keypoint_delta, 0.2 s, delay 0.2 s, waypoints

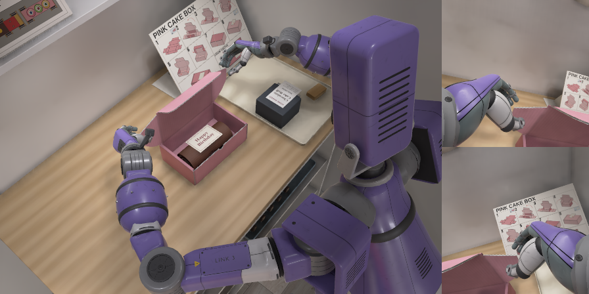R 0 969 1052, -67 64 -37, -49 -1 87, 36, tips 15 21 124, 21 72 125, 4 72 125, -12 73 121. L -255 969 772, 32 64 70, 91 1 -42, 36, tips 15 -21 124, 21 -73 125, 4 -73 125, -13 -73 121. Base. Camera 1178, -2 80 60, 100 2 0

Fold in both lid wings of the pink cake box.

R479519489495500508505500491t500505500i500495500m500496500r500495500 L509520522492499504508500496t500495500i500504500m500505500r500504500 B500500500
